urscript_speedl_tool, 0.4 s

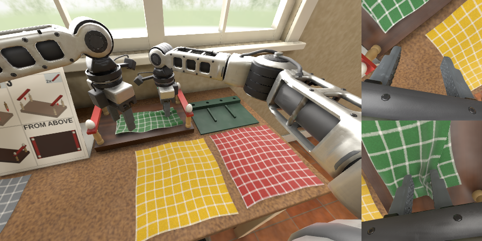R -56 348 442, 0 100 0, -25 0 97, 25. L -164 271 297, 0 100 0, 82 0 -58, 59. Base. Head -18 42. Camera 407, 0 67 74, 100 0 0

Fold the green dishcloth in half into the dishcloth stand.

speedl(in_tool([-0.001, -0.003, 0.042, 0.00, 0.00, 0.00]), a=5) # right
rq_move(197) # right
speedl(in_tool([0.000, 0.000, 0.000, 0.00, 0.00, 0.00]), a=5) # left
rq_move(118) # left
set_base([0.000, 0.000, 0.000])
set_head([0.00, 0.00])
